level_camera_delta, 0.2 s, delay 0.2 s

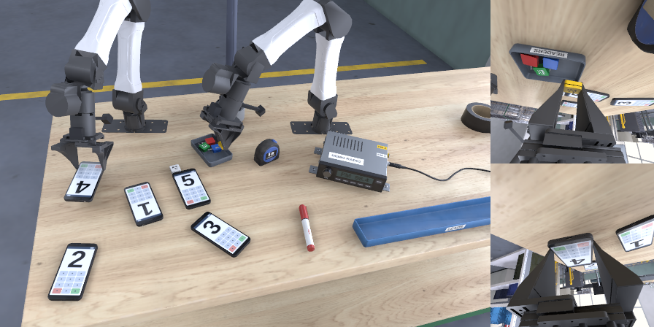R -366 717 775, -1 88 -47, 100 1 -1, 67. L -19 709 882, -38 90 -23, 51 -1 -86, 25. Camera 765, 4 66 75, 100 -6 0

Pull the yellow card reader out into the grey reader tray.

R500509498498507497490 L500510505501493501490
